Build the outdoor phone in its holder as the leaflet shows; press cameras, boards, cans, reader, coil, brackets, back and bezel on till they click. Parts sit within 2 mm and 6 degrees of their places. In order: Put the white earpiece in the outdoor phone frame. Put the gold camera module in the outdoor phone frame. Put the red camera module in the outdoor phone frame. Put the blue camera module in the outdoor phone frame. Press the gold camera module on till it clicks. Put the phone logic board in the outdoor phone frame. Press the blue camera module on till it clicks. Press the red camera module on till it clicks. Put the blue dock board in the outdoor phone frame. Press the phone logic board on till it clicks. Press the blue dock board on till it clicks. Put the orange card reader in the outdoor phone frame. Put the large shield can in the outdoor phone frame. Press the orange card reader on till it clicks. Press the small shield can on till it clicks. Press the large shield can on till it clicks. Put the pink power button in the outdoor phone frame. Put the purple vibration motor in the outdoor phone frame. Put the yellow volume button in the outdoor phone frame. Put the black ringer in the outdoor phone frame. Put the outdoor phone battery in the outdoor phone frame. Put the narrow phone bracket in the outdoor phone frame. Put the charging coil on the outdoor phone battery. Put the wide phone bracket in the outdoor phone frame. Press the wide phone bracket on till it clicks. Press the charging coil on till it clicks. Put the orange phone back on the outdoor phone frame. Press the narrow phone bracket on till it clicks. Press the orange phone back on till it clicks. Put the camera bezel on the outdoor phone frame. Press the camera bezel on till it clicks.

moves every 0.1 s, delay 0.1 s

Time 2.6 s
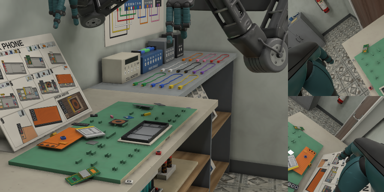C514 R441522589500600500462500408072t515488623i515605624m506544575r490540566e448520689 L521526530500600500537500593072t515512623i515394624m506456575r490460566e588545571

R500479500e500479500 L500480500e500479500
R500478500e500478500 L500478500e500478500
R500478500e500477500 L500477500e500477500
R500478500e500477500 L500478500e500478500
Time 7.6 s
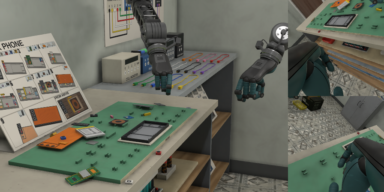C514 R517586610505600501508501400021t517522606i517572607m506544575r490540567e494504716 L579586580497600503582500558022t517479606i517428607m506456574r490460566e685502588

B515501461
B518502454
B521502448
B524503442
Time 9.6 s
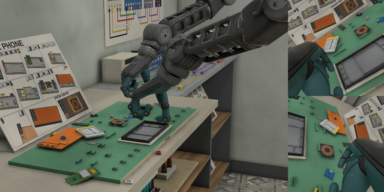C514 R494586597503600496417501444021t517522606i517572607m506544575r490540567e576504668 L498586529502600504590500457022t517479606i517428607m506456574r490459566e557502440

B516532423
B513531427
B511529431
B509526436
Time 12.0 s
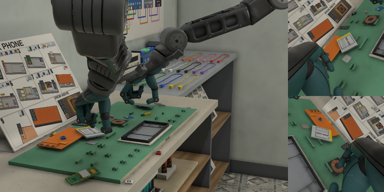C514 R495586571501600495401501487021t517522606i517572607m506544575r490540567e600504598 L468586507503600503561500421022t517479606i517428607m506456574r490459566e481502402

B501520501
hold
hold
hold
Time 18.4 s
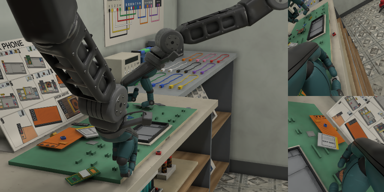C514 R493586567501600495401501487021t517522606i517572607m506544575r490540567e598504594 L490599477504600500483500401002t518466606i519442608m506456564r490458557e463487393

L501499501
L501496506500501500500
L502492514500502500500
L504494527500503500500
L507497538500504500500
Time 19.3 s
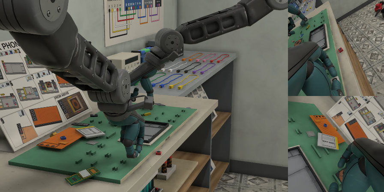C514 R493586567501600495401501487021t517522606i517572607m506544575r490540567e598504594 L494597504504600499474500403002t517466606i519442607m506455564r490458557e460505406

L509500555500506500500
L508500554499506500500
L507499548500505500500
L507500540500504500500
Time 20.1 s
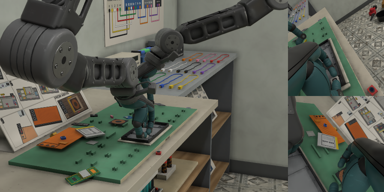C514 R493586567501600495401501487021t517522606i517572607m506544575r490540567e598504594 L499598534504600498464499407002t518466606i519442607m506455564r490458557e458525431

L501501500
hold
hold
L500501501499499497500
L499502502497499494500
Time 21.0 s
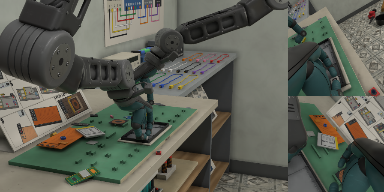C514 R493586567501600495401501487021t517522606i517572607m506544575r490540567e598504594 L499599535510599496466500406002t518466606i519442607m506455564r490458557e456525433

hold
hold
Lt501498499i500502499
Lt500499500i500501500
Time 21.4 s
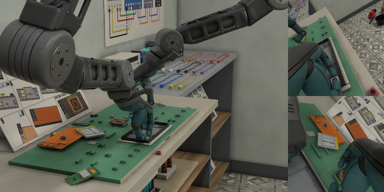C514 R493586567501600495401501487021t517522606i517572607m506544575r490540567e598504594 L499599535510599496466500406002t518466606i519442607m506455564r490458557e456525433

Lt500501500i500499500
Lt500502500i500498500
Lt500502500
Lt500501500i500497500m500501504r500501504
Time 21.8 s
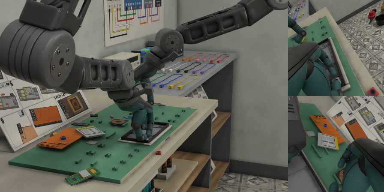C514 R493586567501600495401501487021t517522606i517572607m506544575r490540567e598504594 L499599535510599496466500406004t518468606i519441607m506455564r490458557e456525433

Lm500500506r500501505
L500497500t500499500m500500506r500501506
L499493499i499499500m500500506r500501505
L495486495i499500500
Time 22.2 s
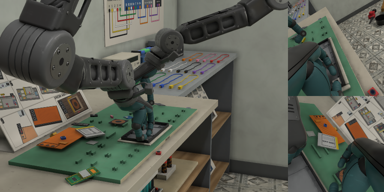C514 R493586567501600495401501487021t517522606i517572607m506544575r490540567e598504594 L499598535510599496466500406006t518468606i519439608m506456571r490459563e456525432

L492481492m500500502
L493485492m500500501r500500501
L496494496
hold
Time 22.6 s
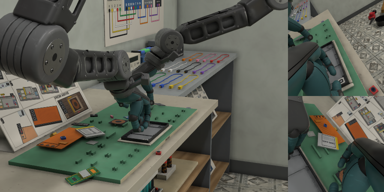C514 R493586567501600495401500487021t517522606i517572607m506544575r490540567e598504594 L497592532510599496466500406005t518467606i518438608m506456574r490460566e454522429

hold
hold
hold
Rt500505500i500496501 L493498501t500503500i500497500
R500500499500499500500 L485496503499501500500
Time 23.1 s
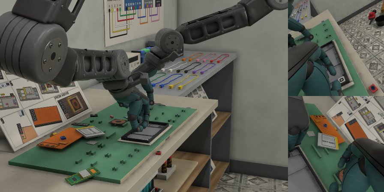C514 R493586567501600495401501487021t517522606i517572607m506544575r490540567e598504594 L497592532510599496466500406005t518467606i518438608m506456574r490460566e453522429

R502501493500494500500i500495500 L472497506499501499500
R504503485500487500500i501495500 L463499509499501498500
R508506473500477500500t501501500 L454500510499502498500
R511507463500470500500t500498500i500499500r500500499 L450500510499502498500
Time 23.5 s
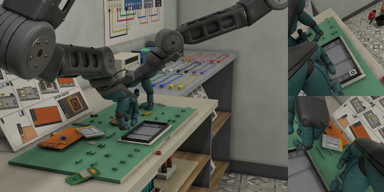C514 R494587562502600495403501475013t517527606i518566608m506544575r490540567e595505602 L484591535511599495464499407009t518470606i518436608m506456574r490460566e444518432

R514508456500463501500t501504498i501494497m500500498r500500498 L448500511500502497500
R516510452499460500500t500504500i500499500m500500499r500500499 L449500511499502497500
R517511451499458500500t501506498i501494498m500500499 L449500511499502497500
R516510451499458500500t501512495i502489495m500500497r500500498e455528512 L449500511499502498500
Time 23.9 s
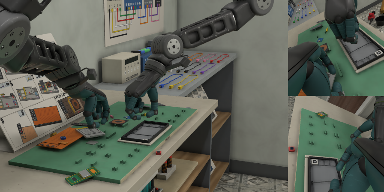C514 R500591544503600498429501429008t518530606i518563607m506544573r490540565e579513616 L463591539515599493461499408009t518470606i518436608m506456574r490460566e434513438

R516509454499461500500t500501500i500498500m500500501r500500501 L449500510499502498500
R514508458499466500500t500497502i499506502 L450500510499502498500
R510507470499475500500i498508504 L454500510499502498500
R506507481499484499500 L460501509500502498500
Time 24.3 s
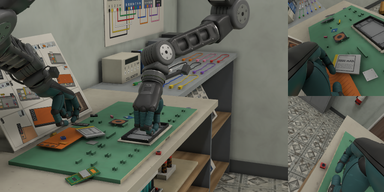C514 R506595527504600500474501403005t518532605i518561607m506544574r490540566e565523615 L442590543518598491458499409009t518470606i518436608m506456574r490460566e428510445

R504506490499492499500 L471504507
R502504496 L483507504499501499500
L492507501499500500500e497499508
L497505501
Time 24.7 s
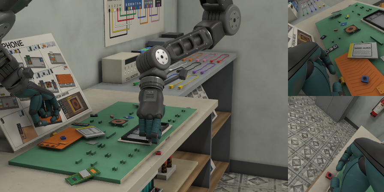C514 R507597523504600500484500401008t518531606i518563608m506544574r490540566e562525614 L432592545520598490457500410009t518470606i518436608m506456574r490460566e428511449

R499500499
hold
R500500500500499500500
hold
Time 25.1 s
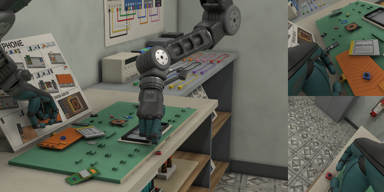C514 R507597523505600500484500401008t518531606i518563608m506544574r490540566e562525614 L431593546519598490457500410009t518470606i518436608m506456574r490460566e427510450

R500500500500500500500
R501501499 L502501500
R502505496 L507504502500501500500
R504510493 L511507505500502500500
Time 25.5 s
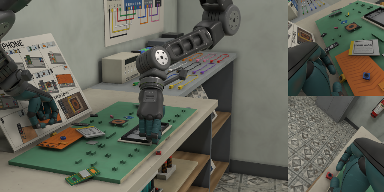C514 R507597523505600500484500401008t518531606i518563608m506544574r490540566e562525613 L432593546519598490457500410009t518470606i518436608m506456574r490460566e427511450

R504511492501500500500 L511508505500502500500
R504510494 L508507503
R501508497 L504507501
R500508500 L501507500
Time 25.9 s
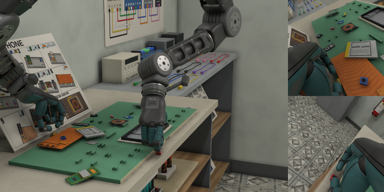C514 R509602520505600501484501401008t518531606i518563608m506544574r490540566e562526610 L436596547519598490455500411009t518470606i518436608m506456574r490460566e428513452

R499506501 L500505500
R500504500t500505500i501495500 L500503500t500495500i500505500
L500502500
R500501500i501495500 L500502500i501505500
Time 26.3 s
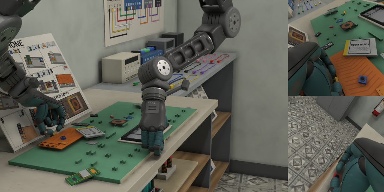C514 R509604520505600500484501401004t518533606i518561608m506544574r490540566e561527610 L436599547519598490455500411006t518468606i518438608m506456574r490460566e429513453

R500501500i500495500 Li501505500
Rt500498500i500498499 Lt500502499i500501499
Rt500501498i500497497m500500498r500500498 Lt500499498i500503498m500500498r500500498
Rt500502498m500500497r500500497 Lm500500497r500500497
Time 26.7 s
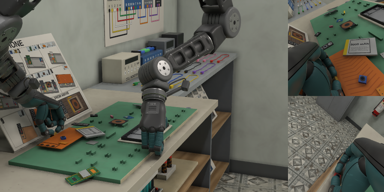C514 R509604520505600500484501401002t518533606i518558608m506544574r490540566e561527610 L436599547519598490455500411004t518467606i518441608m506456574r490460566e429513453

Rt500504498i500496499m500500497 Lt500496498i500503499m500500497
Rm500500497r500500497 Lm500500497r500500497
R500498500i501496499m500500497r500500497 L500498501m500500497r500500497
R500495501m500500497 L500495501i501504499m500500497
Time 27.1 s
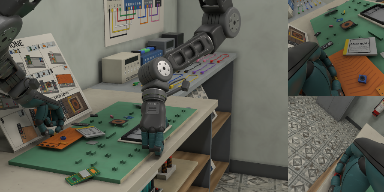C514 R509604520505600500484501401002t518534606i518558608m506544570r490540562e561527610 L436599547519598490455500411003t518467606i518441608m506456570r490460562e429513453

R500490500m500500497r500500497 L499490500m500500497r500500497
R500487500 L499487500
R500488499m500500497r500501498 L499488500t500497499i500504498m500500497r500499498
R500492500 L499492500
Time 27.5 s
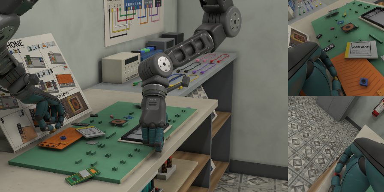C514 R509600521505600500484501401002t518534606i519558608m506544567r490540559e562526611 L436595547519598490455500411003t518466606i519441608m506456567r490460559e428512451

R500496500 L500496500
Rm500501499r500501499 Lm500499499r500499499
hold
hold
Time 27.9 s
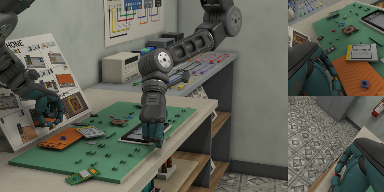C514 R509598521505600501484501401002t518534606i519558608m506545564r490542558e563526611 L436593547519598490455500411004t517467606i518441608m506455564r490458558e428511451

R498494502500495500500
R496490504500489500500
R491492509500478500500
R489497514500468499500e458508510
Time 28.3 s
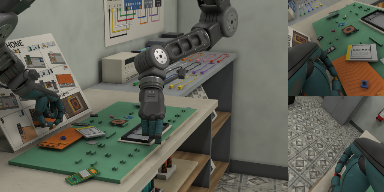C514 R507596522504600501500501400002t518534606i519558608m506545564r490542558e556527614 L436593548519598490455500411004t517467606i518441608m506455564r490458557e428511451

R485499518500460499500e448509507
R484499519500455499500e444508503
R483500520500453500500
R484500520500453499500
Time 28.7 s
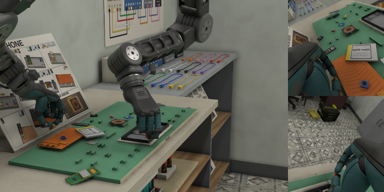C514 R501595530503600504557502418002t518534606i519558608m506545564r490542558e535530616 L436593547519598490455500411004t517467606i518441608m506455564r490458557e428511451

R486501518500458499500
R488503515500465499500
R493506510501477499500
R496508506501487500500
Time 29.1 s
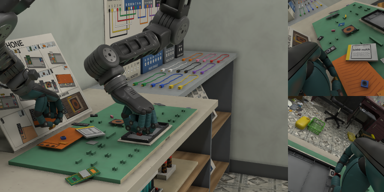C514 R496596537502600506589501455002t518534606i519558608m506545564r490542558e519530613 L436593547519598490455500411004t517467606i518441608m506455564r490458557e428511451

R499507502500494500500
R500505501500498500500
hold
R500501500
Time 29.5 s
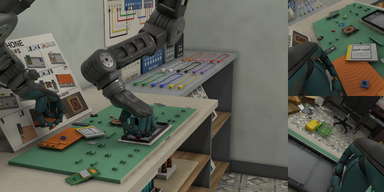C514 R495599538502600506592501460002t518534606i519558608m506545564r490542558e517530612 L436593547519598490455500411004t517467606i518441608m506455564r490458557e428511451

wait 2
R500501500
Rt501502499i500497498
R500502500t500501500i500499500
Rt500499500i500501500
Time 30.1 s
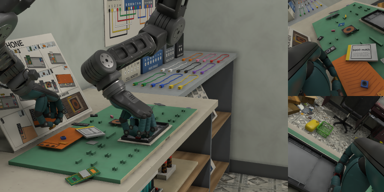C514 R495599538502600506592501460002t518534606i518558608m506545564r490542558e517530612 L436593547519598490455500411004t517467606i518441608m506455564r490458557e428511451

Rt500497501i500503500
Rt500497500
R500497500t500499500i500503500m500499504r500499503
R498493500t500501500m500499507r500499505
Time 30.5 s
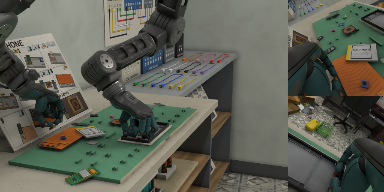C514 R496599537502600506592501460006t518531606i519561608m506544565r490542558e518530612 L436593547519598490455500411004t517467606i518441608m506455564r490458557e428511451

R493484501m500499507r500498506
R488478501m500500505r500499505
R490483500m500500503
R495493499i499500500m500500502r500500502
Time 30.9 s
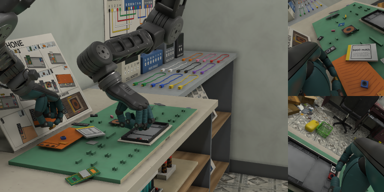C514 R492592538501600506592501460005t518532607i519562608m506543573r490540565e515529613 L436593548519598490455500411004t517467606i518441608m506455564r490458557e428511451

hold
R499500500m500500501
Lt501497499i501505497
hold
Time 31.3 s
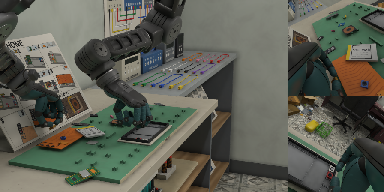C514 R492592537502600506592501460005t518532607i518562608m506543574r490540566e515529613 L436593547519598490455500411004t518467606i518441608m506455564r490458557e428511451

R500499501 L501500500
R501497506 L508499499501500502500i501503498
R502494513 L516499497503500505500t500498498i500502499m500500502r500500501
R504495524 L529500495504499509500m500501503r500500502
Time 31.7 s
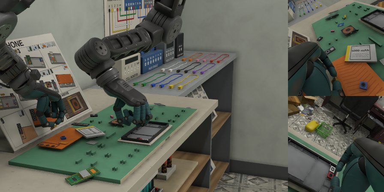C514 R492591539501600506592501460005t518532607i518562608m506543574r490540566e515529614 L438593547517598491455500411004t518467607i519442607m506455564r490458557e428511450

R505498534 L538501493505498512500
R506500543 L547501492506498514500r500501502
R507500547 L551500492507499515500
R507500549 L553500492508499516500
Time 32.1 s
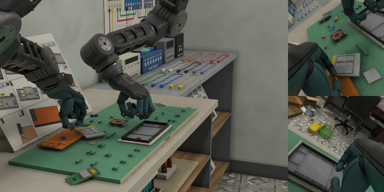C514 R494590554501600506592501460005t518532607i518562608m506543574r490540566e520524624 L453593545500600498457498410003t518467606i518441608m506456567r490459560e432513442

R507500548501500499500 L553500492508498516500
R506500544 L552500492508498517500
R505500538 L550500492507498517500
R504500529 L544501493506498515500
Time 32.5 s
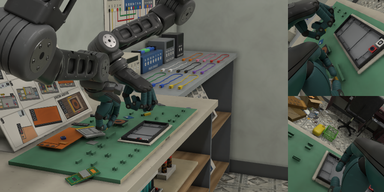C514 R497589575502600507592501460005t518532607i518562608m506543574r490540566e529514638 L477593541474596510460499408003t518467606i518441608m506456567r490459560e454523431

R503500518 L537503494505498513500
R501500508 L523506496504499509500
R500501503 L512509497502500505500
L503507500501500503500
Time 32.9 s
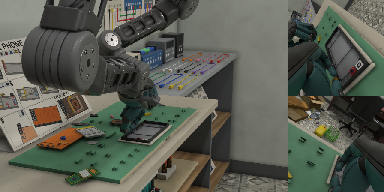C514 R498589580502600507592501460005t518532607i518562608m506543574r490540566e531511641 L487596540462591514462499408003t518467606i518441608m506456567r490459560e468527428

R499500500 L501504500
L501502500
hold
hold
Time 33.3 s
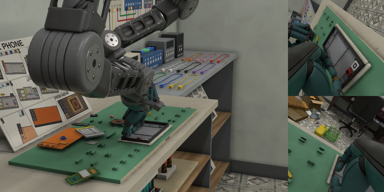C514 R497589580502600507592501460005t518532607i518562608m506543574r490540566e531511641 L488597540461591515462498407003t518467606i518441608m506456567r490459560e469527428

hold
L499501500497501496500
L499501500495501493500
L498501501496501494500
L500502500t500499499i500502499m500500501
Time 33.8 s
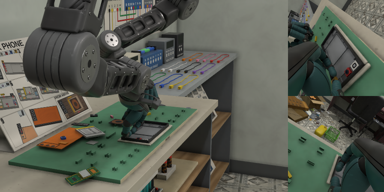C514 R497589580502600507592501460005t518532607i518562608m506543574r490540566e531511641 L488597540466594511461497408003t518467606i518441608m506456567r490459560e466527430

Lt500499500i500501500
L500501500t500501500i500499500m500500499
Lt500503501i500498500m500500499
Lt500502500
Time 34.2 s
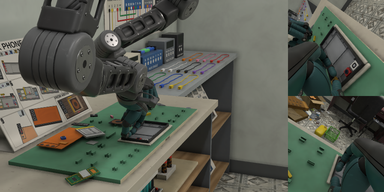C514 R497589580502600507592501460005t518532607i518562608m506543574r490540566e531511641 L488598539468594510461497408004t518467606i518441608m507456567r490459560e465527430

L500497500i500498500m500500503r500501502
L499493499m500500505r500501504
L495485495m500500506r500501504
L492480492r500500503
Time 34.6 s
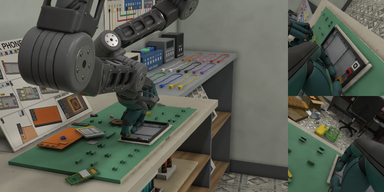C514 R498589580502600507592501460005t518532607i518562608m506543574r490540566e531511641 L487596539468594511461497408006t518469606i518438608m507457570r490460563e464526428

L493485493t499500500m500500503r500500502
L496494496
hold
hold
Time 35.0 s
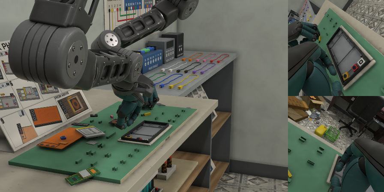C514 R498589580502600507592501460005t518532607i518562608m506543574r490540566e531511641 L485591537468594511461497408006t517469606i518438608m507457574r490460566e463524426

hold
R502499505 L500500500500506499500t500503500i499496500
R504499510 L500501501499514497500
R506499517 L499503503497524495500t500503500e452488520
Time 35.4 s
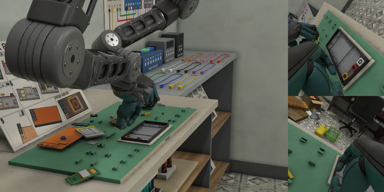C514 R498589581502600507592501460005t518532607i518562608m506543574r490540566e532510642 L485591537470595513452497412010t517471606i518435608m507457574r490460566e458523427

R508500521 L500505504495531493500
R507500519 L500505504494535492500
R505501512 L500505503493537492500
R502501505 L499505502492539494500
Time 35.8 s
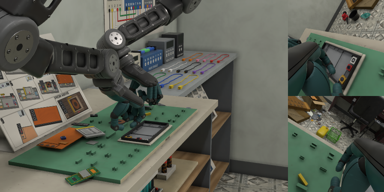C514 R501589589502600507592501460005t518532607i518562608m506543574r490540566e536506645 L486593539486598516417497444012t517472606i517434608m507457574r490460566e434515444

L499506503490540495500e464479565
L501506505489541496500e481488566
R501500500 L503505505489542497500
L503505505489539498500
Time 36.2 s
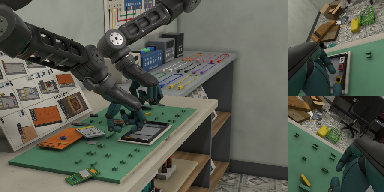C514 R501589589502600507592501460005t518532607i518562608m506543574r490540566e536506645 L487596540497600506400497499012t517472606i517434608m507457574r490460566e424509469

L502504504491533499500
L502503503493524500500
L501502501496516501500
L500504500498508501500
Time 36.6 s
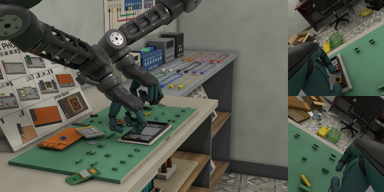C514 R501589589502600507592501460005t518532607i518562608m506543574r490540566e536506645 L487597541498600497406499535012t517472606i517434608m507457574r490460566e427509485

L500506500499503501500
L500506500
L500504500
L499502500
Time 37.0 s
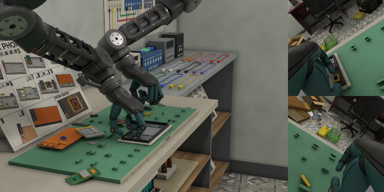C514 R501589589502600507592501460005t518532607i518562608m506543574r490540566e536506645 L487599541497600496407499538012t517472606i517434608m507457574r490460566e429510487

L498501501
L497500502
L496500502
L496500501
